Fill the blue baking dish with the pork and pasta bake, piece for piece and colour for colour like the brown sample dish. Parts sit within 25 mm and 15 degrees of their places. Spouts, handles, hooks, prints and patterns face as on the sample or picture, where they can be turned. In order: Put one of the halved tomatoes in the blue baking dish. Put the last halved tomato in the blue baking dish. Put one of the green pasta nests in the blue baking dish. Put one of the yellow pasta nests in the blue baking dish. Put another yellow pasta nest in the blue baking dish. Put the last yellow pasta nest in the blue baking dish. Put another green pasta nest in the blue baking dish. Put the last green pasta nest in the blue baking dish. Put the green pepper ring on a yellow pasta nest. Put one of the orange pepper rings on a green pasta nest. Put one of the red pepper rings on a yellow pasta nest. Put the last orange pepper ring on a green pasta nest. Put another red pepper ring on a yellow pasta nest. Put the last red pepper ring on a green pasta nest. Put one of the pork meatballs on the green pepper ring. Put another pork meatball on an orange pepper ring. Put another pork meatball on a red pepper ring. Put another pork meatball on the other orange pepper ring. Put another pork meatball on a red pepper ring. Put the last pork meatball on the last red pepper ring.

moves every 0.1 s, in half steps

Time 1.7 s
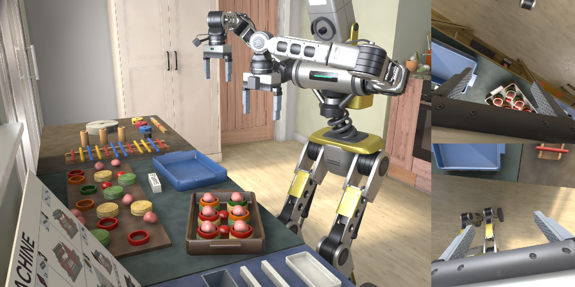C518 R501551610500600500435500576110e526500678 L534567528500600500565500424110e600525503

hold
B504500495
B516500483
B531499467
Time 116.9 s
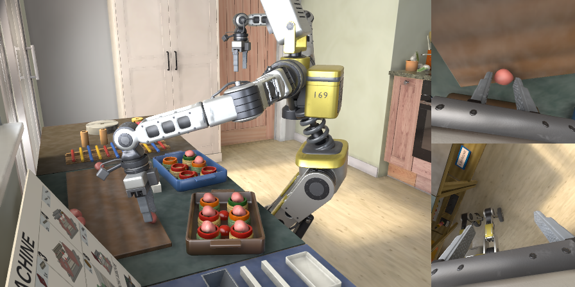C518 R529551690500600500539500592110e600498700 L456617466518598500503500600040e516545471

L499508502499500502497
hold
L501500498500500500497
hold
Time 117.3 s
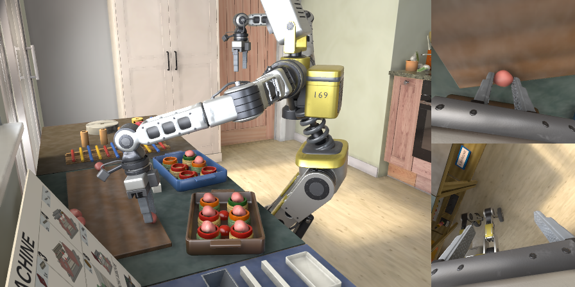C518 R529551690500600500539500592110e600498700 L456618466517599500503500600034e516545471

L500500500500500500497
hold
hold
hold
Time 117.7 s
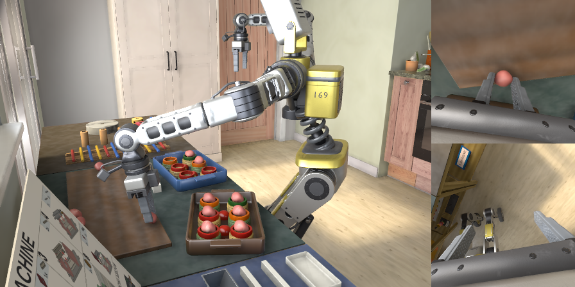C518 R529551690500600500539500592110e600498700 L456618466517599500503500600031e516545471

hold
L500500500500500500497
L500500500500500500496
hold
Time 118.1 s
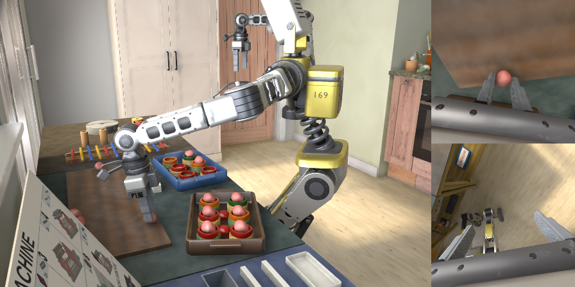C518 R529551690500600500539500592110e600498700 L456618466517599500503500600028e516545471

hold
L503468505
L506436514
L520424539
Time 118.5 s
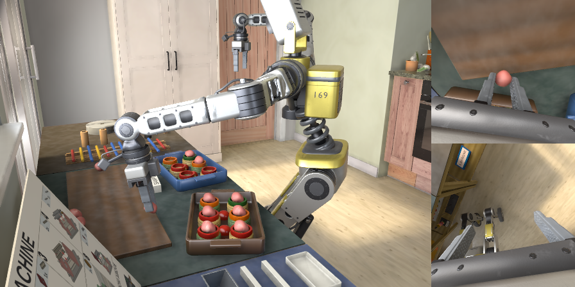C518 R529551690500600500539500592110e600498700 L457609468517599499503500600028e518543470

L533432564
L542454583
L547478595e528494490
L551494601
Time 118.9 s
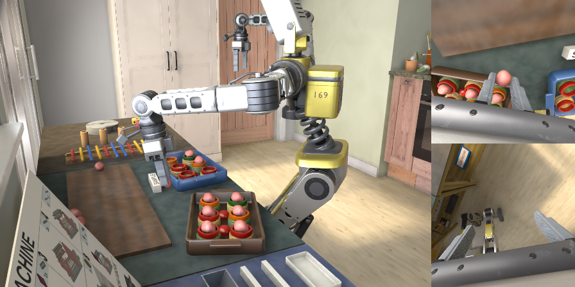C518 R529551690500600500539500592110e600498700 L466601487516599499503501600028e525540468

L551498601
L551500601
L551502603
L551502603
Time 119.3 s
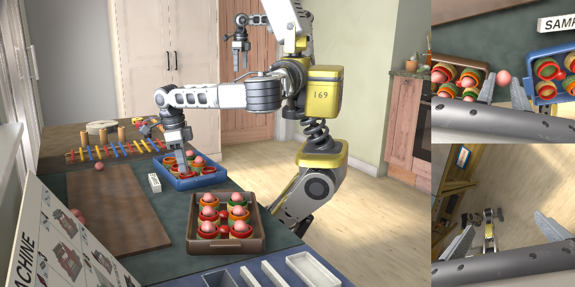C518 R529551690500600500539500592110e600498700 L477601509517599499503501600028e527539468

L551502601
L551502601
L551504601
L548514598
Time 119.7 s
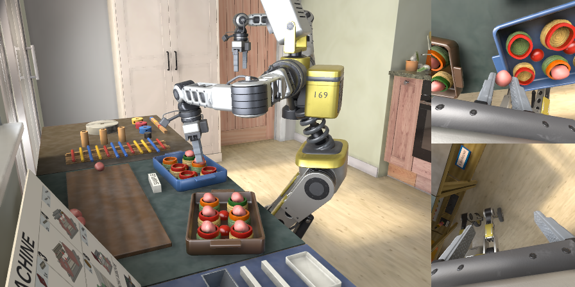C518 R529551690500600500539500592110e600498700 L486601528517599499503500600028e519542470

L544530590
L533546564
L519552535
L508544515
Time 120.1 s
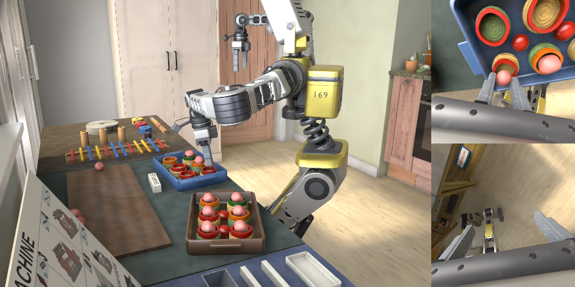C518 R529551690500600500539500592110e600498700 L493611542517599499503500600028e509548475

L501528504
L500514500
hold
hold
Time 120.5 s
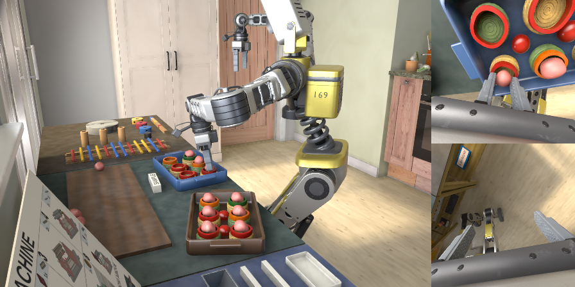C518 R529551690500600500539500592110e600498700 L494614542517599499503500600028e508549476

hold
L498498499500500500519
hold
L500500500
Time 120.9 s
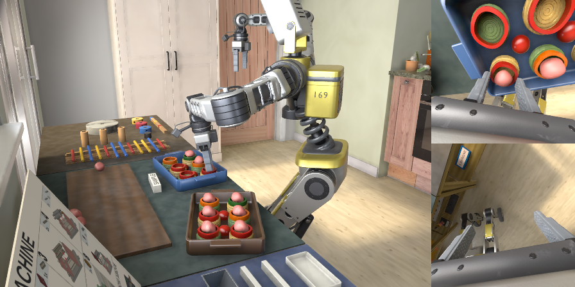C518 R529551690500600500539500592110e600498700 L493614542517599499503500600047e508549476

hold
hold
hold
L487474502
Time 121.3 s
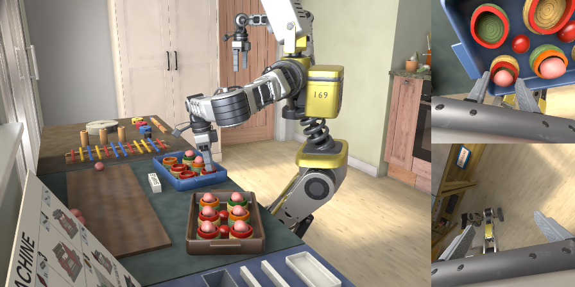C518 R529551690500600500539500592110e600498700 L493613542517598499503500600047e508549476

L469452505501500504500
L438454513500502508500
L411472518499502510500e459502527
L398488522500502513500e454504536
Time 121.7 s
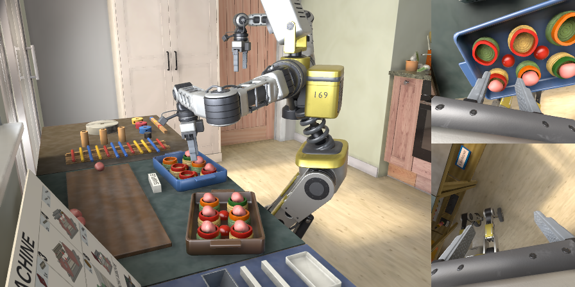C518 R529551690500600500539500592110e600498700 L478605545511599499504500600047e503549479

L396496521500502515500e459512534
L396500521500502513500
L394502521502502513500
L394502521502502515500
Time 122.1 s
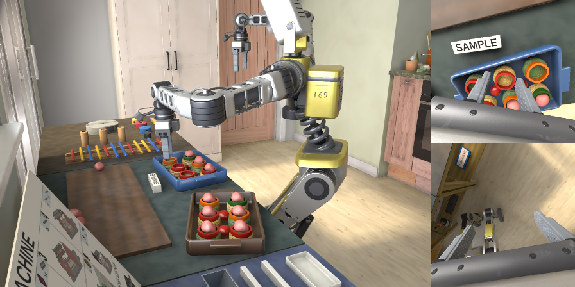C518 R529551690500600500539500592110e600498700 L455605549502600500505500600047e494552487

L396502521502502515500
L393500523502502515500
L393498523500502515500
L394498521500502515500
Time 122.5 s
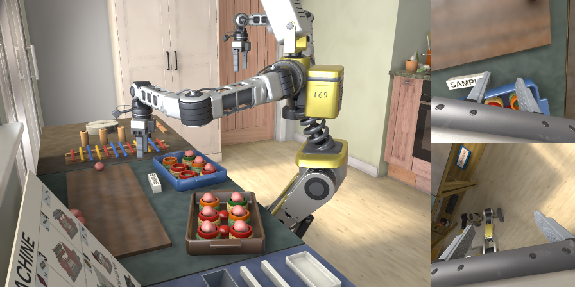C518 R529551690500600500539500592110e600498700 L433605554492600500507500600047e486554498

L394500521502502515500
L393500523502502515500
L393500523502502515500
L394504521501504517500
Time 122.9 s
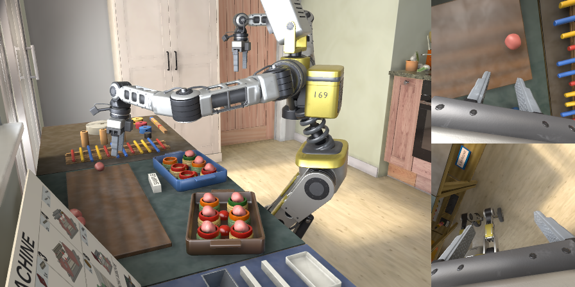C518 R529551690500600500539500592110e600498700 L410604558482598502508500600047e478554512

L398510520502502515500
L418524517500502513500
L440534513501502511500
L467528505
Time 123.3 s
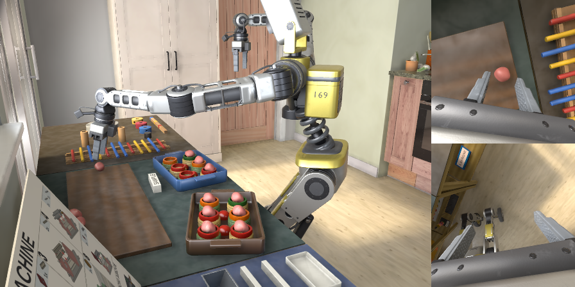C518 R529551690500600500539500592110e600498700 L395608561475597503510500599047e474555529

hold
hold
hold
L500526500500500500497
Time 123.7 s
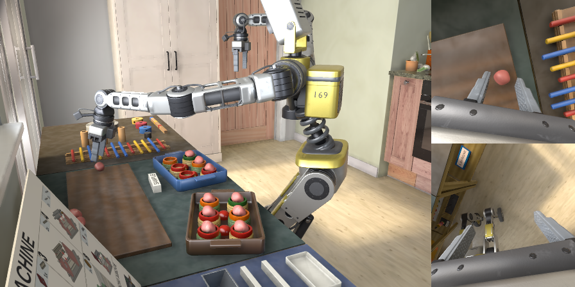C518 R529551690500600500539500592110e600498700 L394610561474596503510500599047e474555530

L500546500500500500496
L499542502
L499524502500500500497
L500508500
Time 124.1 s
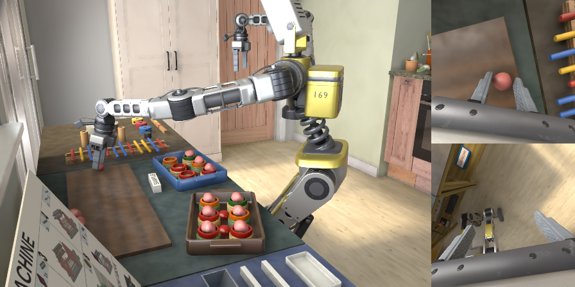C518 R529551690500600500539500592110e600498700 L394618561474597503510500600040e474558532

L502502499500500500497
hold
L500502500500500500497
hold
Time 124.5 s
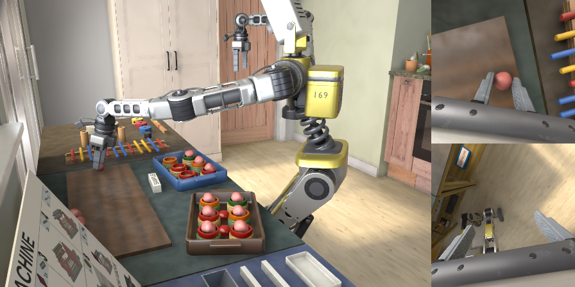C518 R529551690500600500539500592110e600498700 L394618561474597503510500600034e474559532

L500500500500500500497
hold
hold
hold
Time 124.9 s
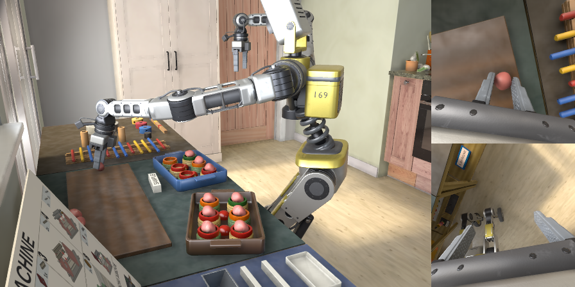C518 R529551690500600500539500592110e600498700 L394618561474597503510500599031e474559532

hold
L500500500500500500497
L500500500500500500496
hold
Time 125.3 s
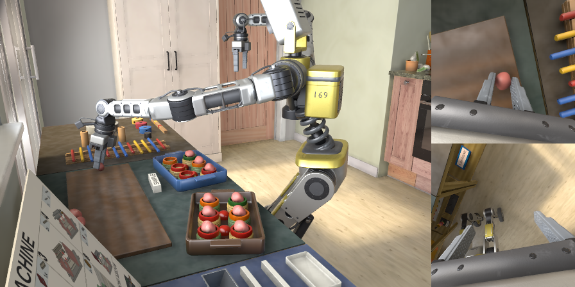C518 R529551690500600500539500592110e600498700 L394618561474597503510500599028e474559532

hold
L504472501
L510442501
L532428503
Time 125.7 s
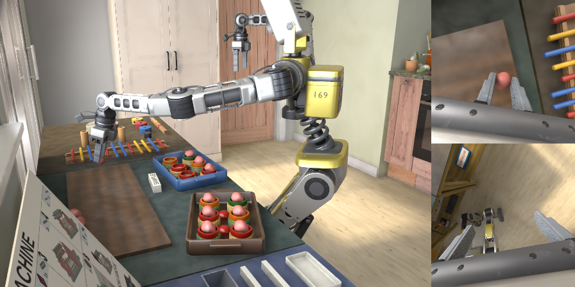C518 R529551690500600500539500592110e600498700 L395612562474597503510500599028e474556529

L558434507
L579452509
L591470510e522488427
L597488510
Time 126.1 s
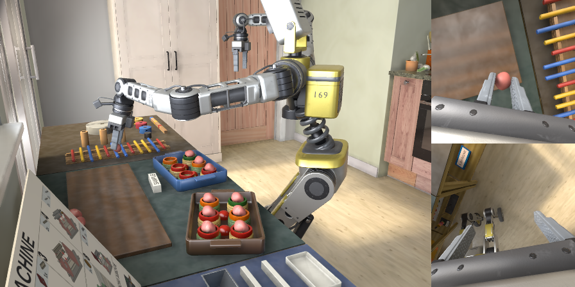C518 R529551690500600500539500592110e600498700 L413601564473596503510500599028e478553513

L601496511
L601502511
L600502513
L600504513
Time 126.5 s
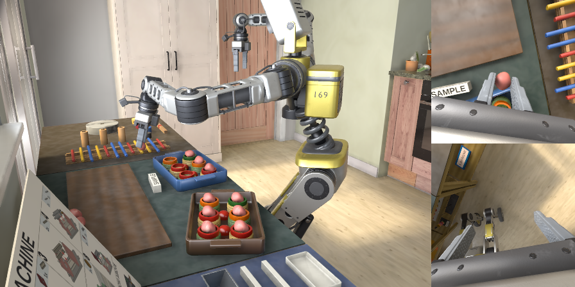C518 R529551690500600500539500592110e600498700 L434601566473596503510500599028e483553503

L601506511
L597520512
L586536511
L560548507
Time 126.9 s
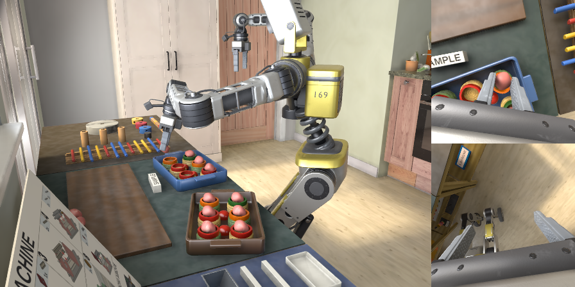C518 R529551690500600500539500592110e600498700 L453606569473596503510500599028e486555498

L532552503
L512542501
L504526501
L500512500
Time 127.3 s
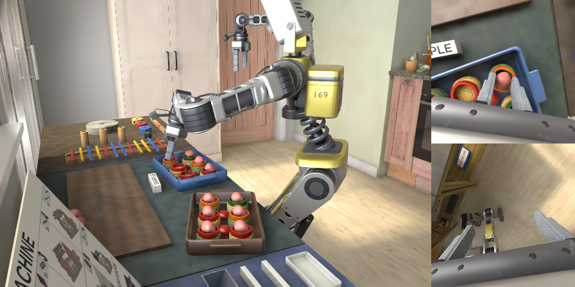C518 R529551690500600500539500592110e600498700 L456614569474597503510500600028e487558497

hold
hold
hold
L499500502500500500519
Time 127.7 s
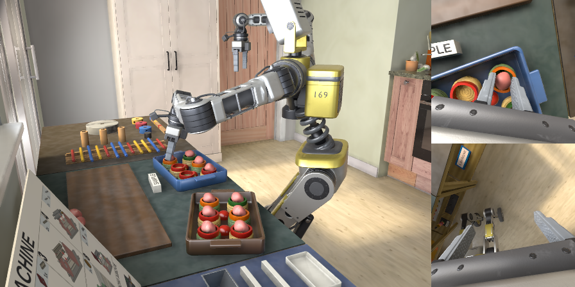C518 R529551690500600500539500592110e600498700 L456614569474597503510500599028e487559497

hold
L500500500
hold
hold
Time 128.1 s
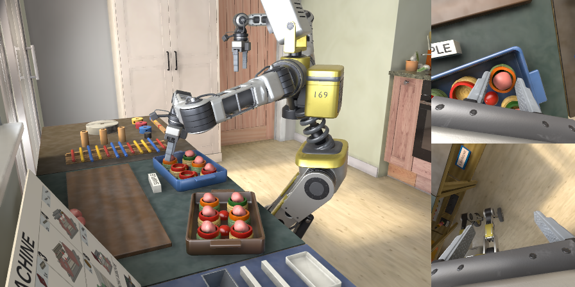C518 R529551690500600500539500592110e600498700 L456614569474597503510500599047e487559497

hold
L493474489
L485450473
L472452448499498502500
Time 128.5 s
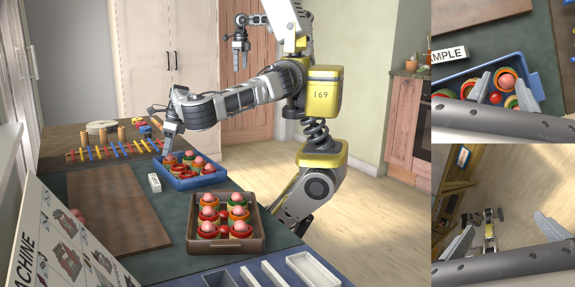C518 R529551690500600500539500592110e600498700 L454607565474596503510500600047e488556495

L458470425
L451486412499498502500
L450494408
L450498408501498502500
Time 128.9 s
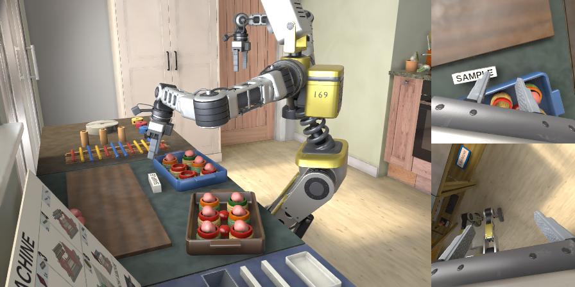C518 R529551690500600500539500592110e600498700 L444604546472596502509500600047e496552485

L448500407
L450500410499498502500
L450500410499498504500
L450500410499498504500
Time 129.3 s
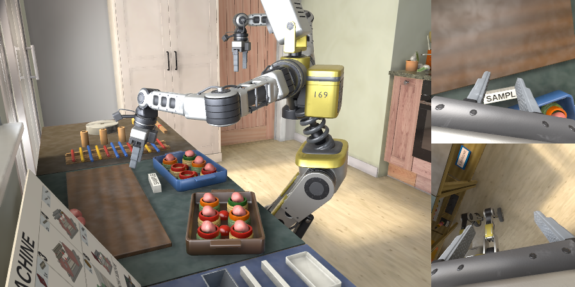C518 R529551690500600500539500592110e600498700 L433604526470596502507500600047e503549479

L450500408499498502500
L448500409499498502500
L450500410501498504500
L450500410501496504500
